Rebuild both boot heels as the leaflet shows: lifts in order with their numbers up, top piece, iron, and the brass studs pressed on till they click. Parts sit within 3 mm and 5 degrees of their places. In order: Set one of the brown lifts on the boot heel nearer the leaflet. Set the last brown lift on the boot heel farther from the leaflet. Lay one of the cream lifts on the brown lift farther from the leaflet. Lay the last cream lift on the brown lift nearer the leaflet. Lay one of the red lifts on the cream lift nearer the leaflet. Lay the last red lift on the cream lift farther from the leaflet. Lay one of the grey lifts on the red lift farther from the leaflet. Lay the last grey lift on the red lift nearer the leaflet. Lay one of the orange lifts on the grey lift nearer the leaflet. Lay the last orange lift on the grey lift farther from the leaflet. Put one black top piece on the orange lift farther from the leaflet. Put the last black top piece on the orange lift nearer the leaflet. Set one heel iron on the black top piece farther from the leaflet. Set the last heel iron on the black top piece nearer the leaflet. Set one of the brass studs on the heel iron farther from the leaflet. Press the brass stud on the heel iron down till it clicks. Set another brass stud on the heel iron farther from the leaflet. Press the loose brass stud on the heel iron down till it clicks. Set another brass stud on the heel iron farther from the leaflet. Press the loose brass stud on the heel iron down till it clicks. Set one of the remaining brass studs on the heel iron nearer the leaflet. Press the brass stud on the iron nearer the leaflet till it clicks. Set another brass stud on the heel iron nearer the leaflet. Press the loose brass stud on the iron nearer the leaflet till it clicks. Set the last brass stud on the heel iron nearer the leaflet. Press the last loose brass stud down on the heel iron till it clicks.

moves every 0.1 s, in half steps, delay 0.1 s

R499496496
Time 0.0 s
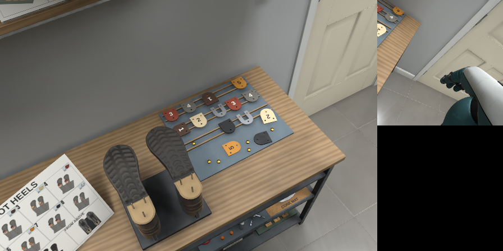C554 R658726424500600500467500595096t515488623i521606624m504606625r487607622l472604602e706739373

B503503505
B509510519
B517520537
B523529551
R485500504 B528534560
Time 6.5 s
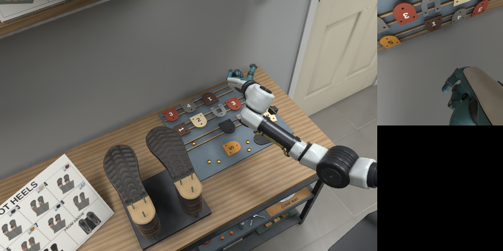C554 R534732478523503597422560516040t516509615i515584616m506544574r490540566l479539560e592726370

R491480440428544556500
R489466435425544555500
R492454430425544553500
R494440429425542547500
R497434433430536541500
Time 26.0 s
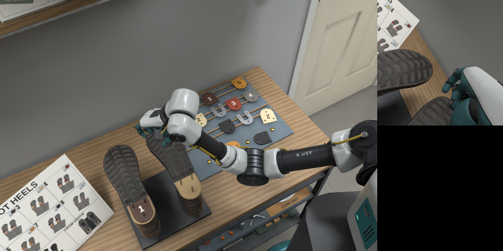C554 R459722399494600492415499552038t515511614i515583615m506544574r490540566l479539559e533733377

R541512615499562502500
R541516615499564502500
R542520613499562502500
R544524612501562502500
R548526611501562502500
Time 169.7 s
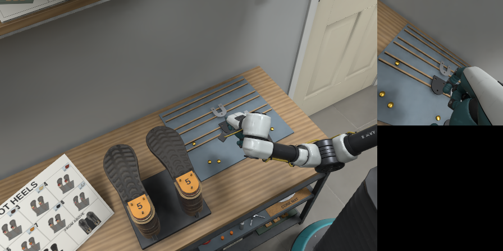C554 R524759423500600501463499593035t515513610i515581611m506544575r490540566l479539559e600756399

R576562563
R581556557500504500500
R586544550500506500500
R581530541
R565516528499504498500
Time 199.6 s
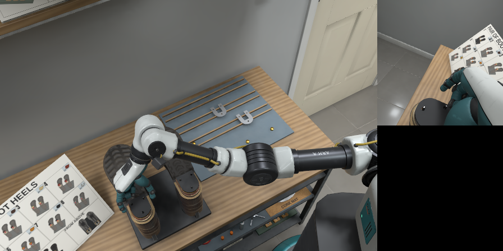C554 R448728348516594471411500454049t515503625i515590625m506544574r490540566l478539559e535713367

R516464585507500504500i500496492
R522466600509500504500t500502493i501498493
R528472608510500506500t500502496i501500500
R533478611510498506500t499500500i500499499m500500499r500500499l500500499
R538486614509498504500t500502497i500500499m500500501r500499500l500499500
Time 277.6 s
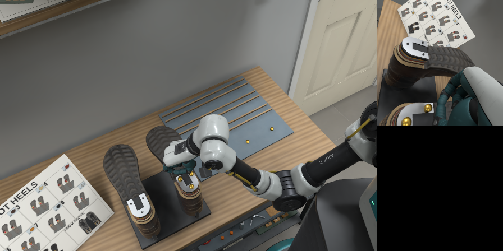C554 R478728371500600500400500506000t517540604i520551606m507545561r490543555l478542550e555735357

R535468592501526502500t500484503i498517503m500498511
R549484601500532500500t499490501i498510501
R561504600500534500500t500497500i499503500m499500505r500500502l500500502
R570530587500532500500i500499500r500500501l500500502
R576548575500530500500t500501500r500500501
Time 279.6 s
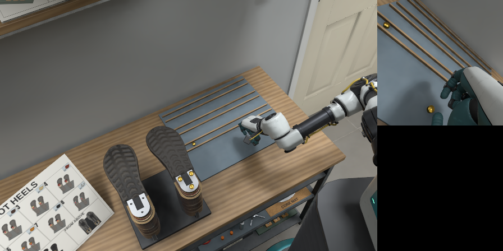C554 R539786438499600500448499585013t517527606i518567607m506544574r490540566l478539559e629716431

R505508511
hold
hold
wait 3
R495498497
hold
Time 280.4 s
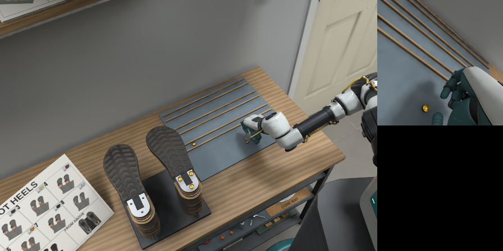C554 R540788441499600500451500587013t517528606i518567607m506544574r490540566l479539559e630715431

hold
hold
R495514495
R490530492499502498500
R490534492
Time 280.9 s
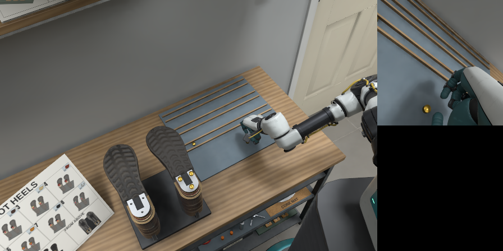C554 R540789441500600500451500587013t517528606i518567607m506544574r490540566l479539559e630718429

R493526496
R497520497
R499514496
R499508498
hold
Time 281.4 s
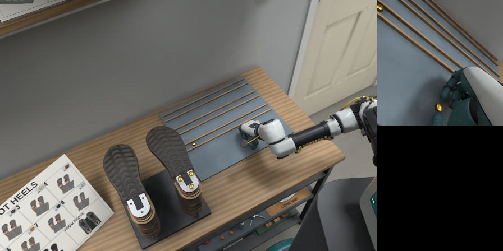C554 R538797440500600500452500588013t517528606i518567607m506544574r490540566l479539559e629729420

hold
Ri499499501
hold
Rt500505500i500496500
Ri500495500
hold
Ri500495500
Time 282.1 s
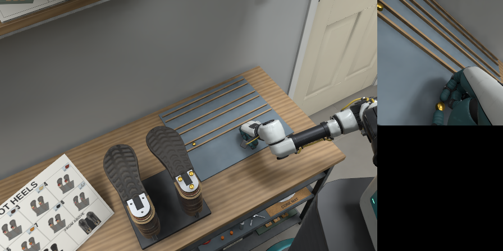C554 R539797440500600500452500588007t517532606i518563608m506544574r490540566l479539559e629729419

Rt500501500i500495500
Rt500502500i500495500
Rt500499500i500499500
Rt501501499i501498499m500500499r500500499
Rt501504497i501496497m500500497r500500497l500500497
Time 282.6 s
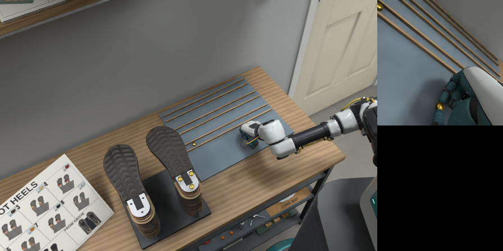C554 R539797440500600500452500588004t517532607i518559608m506544574r490540566l479539559e629729419

Rt501505497i501495497
R498496499t500503498i500497498m500500497r500500497
R498492499t500503499i500496499m500500497r500500497l501501498
R499486498m500500497r500500497l501501498
R499482498m500500497r500500497l500501498
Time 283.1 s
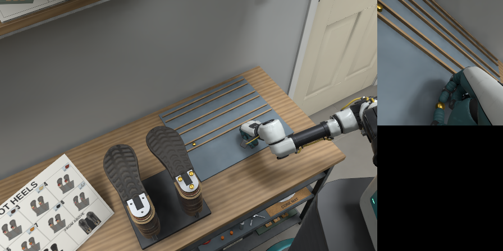C554 R538796440500600500452500588002t518534606i518559608m506544569r490540562l479540555e629729420

R499476498t500501500i501497499m500500497r500501497l500500498
R498472499l500501498
R498472499r499501499l500500499
R497478497l500500501
R499484496
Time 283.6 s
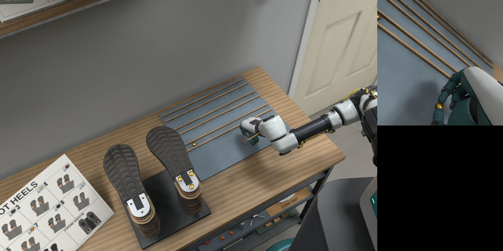C554 R539791440500600500452500588003t518533606i519558608m506544566r490541558l479541553e629723425

hold
hold
hold
R482476496500496500500
R464450495500494500500
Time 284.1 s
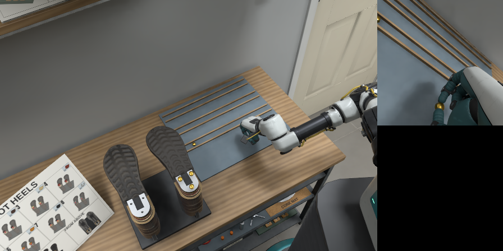C554 R538789440500600500452500587003t518533606i519558608m506544566r490541559l478541554e629721427

R444424490500490500500
R434410484500486500500
R427400476502482499500
R428400471502482499500
R427402465500480500500
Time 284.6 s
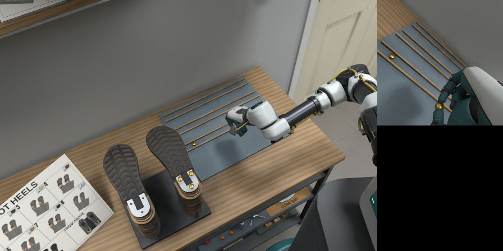C554 R523768436500600500441500581003t518533606i519558608m506544566r490541559l478541554e617711437

R426404462500478500500
R426408455500476500500
R425410449500476500500
R425414443500474500500
R424418439500474500500
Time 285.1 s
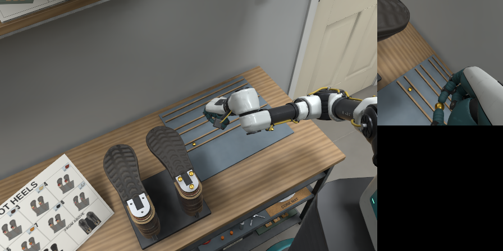C554 R504744426500600500426500568003t518533606i519558608m506544566r490541559l478541554e599725428

R424422433502472499500
R423426427502470499500
R425434420500470500500
R426442416500470500500
R429454409501470502500
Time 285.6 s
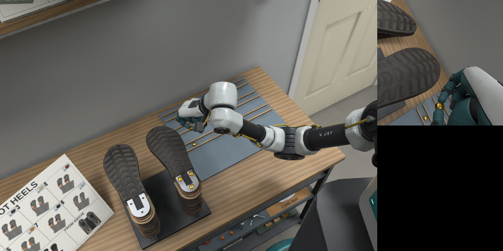C554 R484726407501600500411501546003t518533606i519558608m506544566r490541559l478541554e564735397

R429466405501470502500
R432480400501470502500
R433490396500472500500
R437506395500474500500
R441518395501476502500
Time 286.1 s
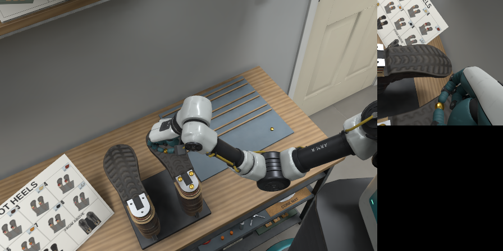C554 R466721382501600500402501521003t518533606i519558608m506544566r490541559l478541554e546728369

R449530400501478502500t500503499i500497498r500501500
R457536408501482502500t500503498i500496497l501500499
R469534430501488502500t500504498i500495497m500501499r500501499
R481526451499492502500m500501498r500501498l500501498
R490514471t500505498i501495497m500501498r500501498
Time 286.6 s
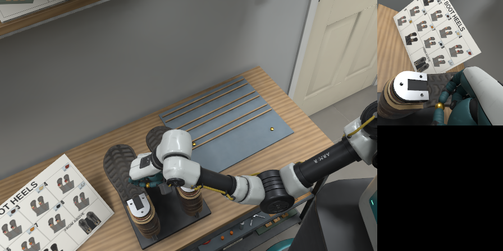C554 R454729360501600501400501505003t518534606i518558608m506544565r490542558l479541553e544724351

R498504486500498500500i501494497m500500498r500501498
R501498496t501505498l500500499
hold
hold
hold
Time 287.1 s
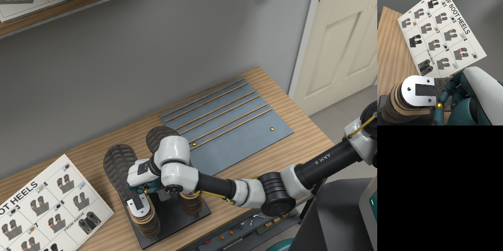C554 R453731357500600500400500504003t518534606i518558608m506545563r490543556l478542551e544723349

hold
hold
R506496498
hold
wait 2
R493498487
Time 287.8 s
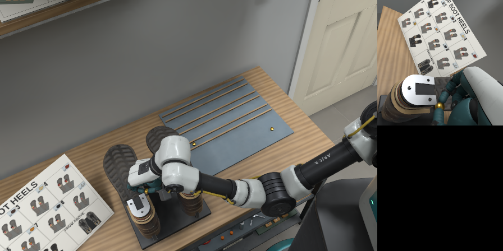C554 R453731357500600500400500504003t518534606i518558608m506545563r490543556l478542551e544724349

R484502477
R485508481
R493512489499498502500
R501512496
R504510499
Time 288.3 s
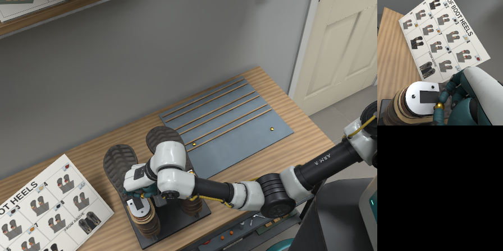C554 R450733354500600500400500503003t518534606i518558608m506545563r490543556l478542551e543722348

R502504499
R501500498
hold
hold
hold
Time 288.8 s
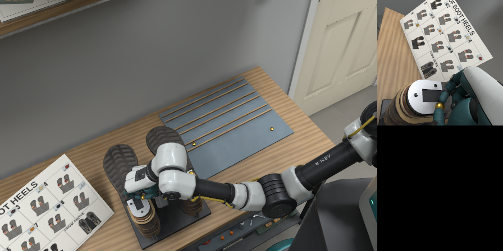C554 R450735354500600500400500503003t518534606i518558608m506545563r490543556l478542551e544723348

Rt500503499i501497499
R501494498t501500500i500499500
R501490498t500497500i500502500
R503486497t500496500i499504499
R504484499
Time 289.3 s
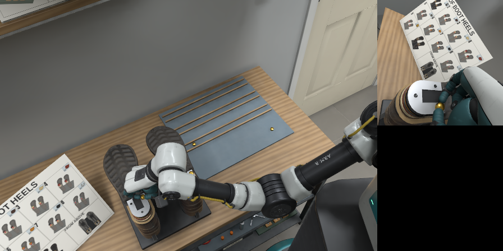C554 R450735354500600500400500503004t518533606i518559608m506545563r490543556l478542551e544723348

R502484501t500499500i500503500m500499503r500499502l500499501
Rm500500506r500500504l500500503
Rm500499507r500499504l501499503
Rm500500506r500497504l501498505
Rm500500505r500498504l501498504
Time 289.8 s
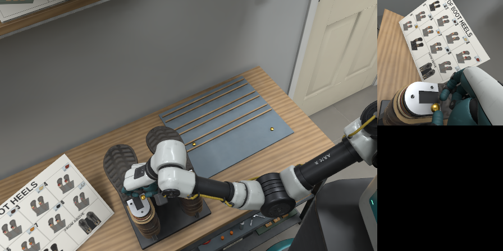C554 R450732355500600500400500503009t518530606i518563608m506544569r490542560l478541554e543722348

Rr500498504l500500503
Rt499505500i500495500m500500502r500500504l500500503
hold
Rt500504500i501495500
Rt500502500i500495500
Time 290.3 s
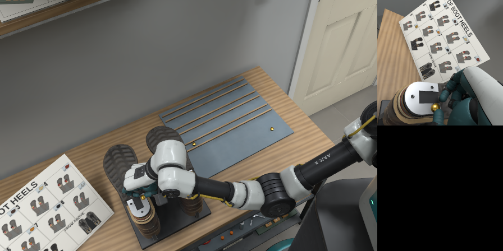C554 R450732355500600500400500503003t517533606i518560608m506543574r490540566l478539559e543722348

Ri500495500l501500500
Rt500497500i500495500
Rt500498500i500499500
Rt501506497i501494496m500500499r500500499l500500499
Rt500504500i500497499m500500501r500501500l500499500
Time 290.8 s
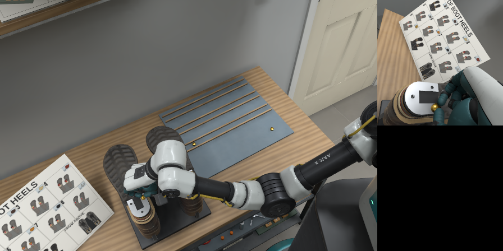C554 R450732355500600500400500503000t517533606i519554608m506543574r490540566l479539560e543722348

Rt500504501m500500501r500500501l500500501
Rt500502501r500500501
Rt500504500
R504498499t500504500i500499500
R504504499t501506497i501494497m500500499r500500499l500500499
R502510499t501502498i501496498m500500497r500500497l501500497
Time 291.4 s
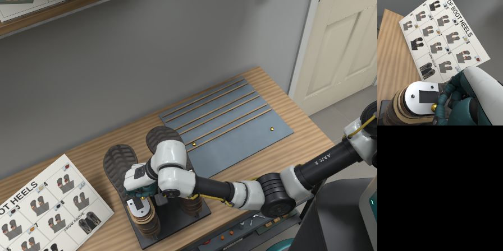C554 R450733355500600500400500503000t517540607i519552608m506543574r490540567l479539560e543722348

R501516498m500500497
R503520497t501506497i501494497m500500497r500500497l501500497
R503528497t502517490i503486490m500500497r500500497
R503534497t504525483i505479483m500500497r500500497l500500498
R503538497501500496500t504526481i505478482m500500497r500500497l500500498
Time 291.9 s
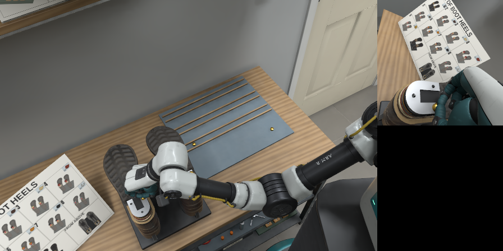C554 R450734355497600499400498503000t518540605i520550606m507543569r490540562l479539556e544723348

R503540497t504525482m500500497r500500497l500500498
Rm500500497l500501498
Rm500500497r500501498l500501498
Rr500501498l500501498
Rm500501498
R503534497r499501499l500501499
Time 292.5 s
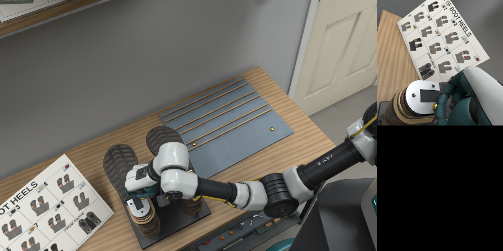C554 R450734355497600499400497504000t518541604i520551606m507543564r491541558l479540552e545724348

R503518497m500501499r499501499l500501499
R503500497
R503482497r500501499
R503468497r500502499
R503464497t505525480
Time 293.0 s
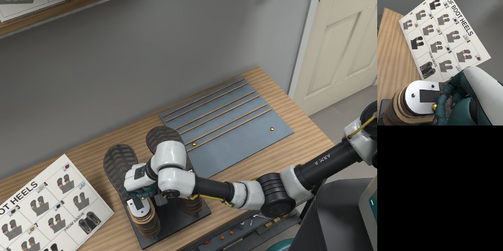C554 R450733355500600500400500503000t518541606i520550607m507545563r490542556l478542551e544723348

R505474497t504524481i505478481
Rt504524482i505479482
Rt504523483i505479483
Rt504522483i505480483r500500501
R501496498t503520485i504481485m500500501l500500501
Rt503519486i504483487m500501500r500500499l500501500
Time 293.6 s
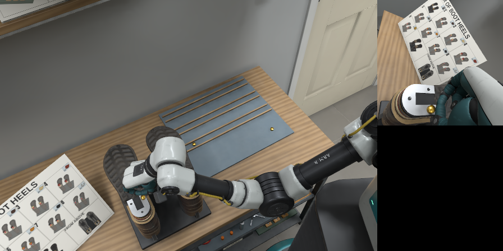C554 R450729355500600500400500503000t517542606i519551607m507545563r490543557l478542551e542721348

Rt503515488i504486489m500501497r500501498l500501498
Rt502512491i503489492
Rt502510492i503491493r500501498l500501498
R504496501t501507494i502494495m500500498
R516486521500498500500t501503496i502499497m500500501r500499501l500499501
R531474546500494500500t500493499i500510500m500498508r500498506l501497505
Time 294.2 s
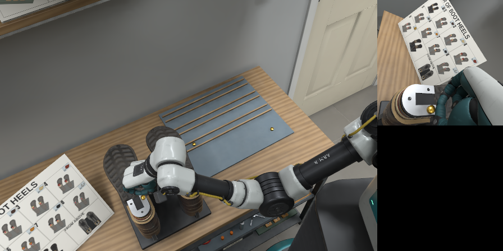C554 R451729355500600500400500503000t518541606i519551607m507546560r490544554l477543549e542721348

R544462573500490500500t499485502i498518502m500498512r500497508l502496509
R554456595500486500500t499484502i497516502m500499507l501498506
R558458609500486500500t500491501m499500506
R556464611500486500500i499502500m499500504r500500502l500500502
R555472616500486500500i500499500r500500502
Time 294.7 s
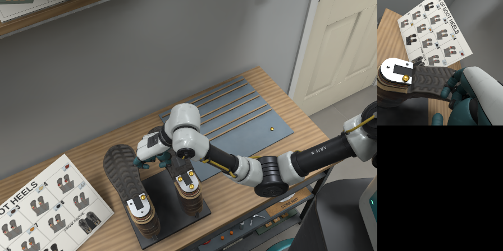C554 R461720375499600500400499494016t517525606i518569608m506543571r490541562l478539557e543725366

R553480616499484498500t500501500r500500502
R549490617499484498500r500500502l500500502
R548500620500486500500i500499500r500500502
R546518618500486500500t500501500
R543532615500484500500
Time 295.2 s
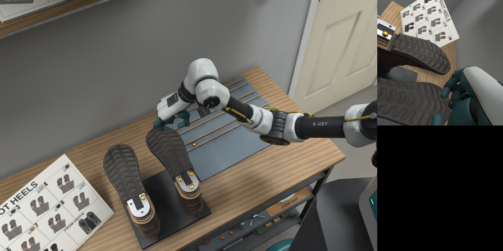C554 R474717406500600500402500481015t517526606i518568608m506543574r490541565l478539560e556722408

R538552604498484501500t500501500i500499500
R532568597498484501500
R524588583500484500500
R518602568500484500500
R511616549500486500500
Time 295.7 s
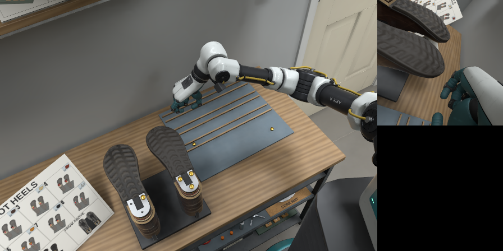C554 R483733433500600500406500467013t517527606i518567608m506543574r490541566l478539560e580709435

R505622536501488502500
R501626520501488502500
R498626509502490499500
R496624499502490499500
R494614491501490502500
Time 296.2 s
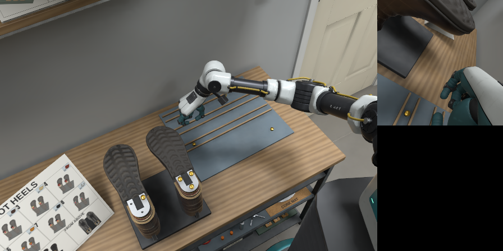C554 R484766443500600499410500456013t517527606i518567608m506543574r490541566l478539560e580719428

R495592489501492502500
R496564491
R498534494502498499500
R501514496
hold
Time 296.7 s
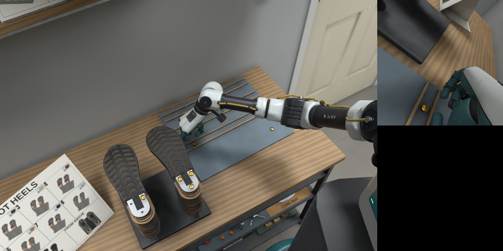C554 R483788441500600499413500451013t517527606i518567608m506543574r490541566l478539560e572725418

hold
hold
R506512492
R510526485
R510532485
R504524493
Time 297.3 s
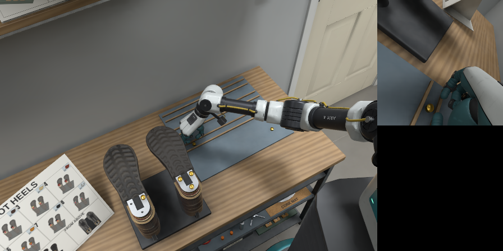C554 R483792440500600500413500451013t517527606i518567608m506543574r490541566l478539560e572726417

R501518498
R501512498
hold
hold
R501496498
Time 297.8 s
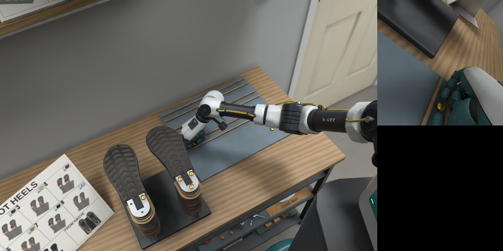C554 R484797439500600500413500451013t517527606i518567608m506543574r490541566l478539560e570727415

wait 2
Rt500504500i500495500
hold
Rt500504500i500495500
Ri500495500
Rt500502500i501495500
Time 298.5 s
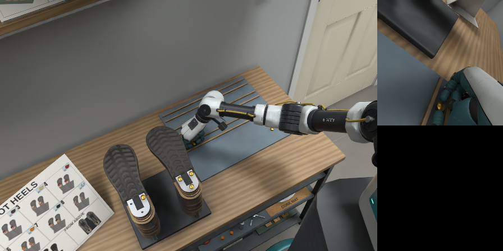C554 R484797439500600500413500451007t517531606i518562608m506543574r490541566l478539560e570727415

Rt500502500i501495500
Rt500501500i500499500
Rt500501499i500498498l501500499
Rt501503498i501496497m501500497r500500497l501500497
Rt501505497i501494497
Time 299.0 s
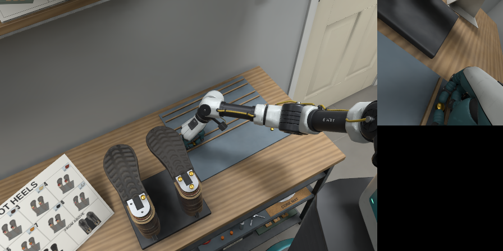C554 R484797439500600500413500451004t517532606i518559608m506543574r490541566l479539560e570727415

R501494498i501495498m500500497r500500497l501500497
R501490498t500505498i501494497m500500497r500500497l501500497
R501486498i501493497m500500497
R503480497m500500497r500500497l500500498
R504474499m500500497r500500497l500500498
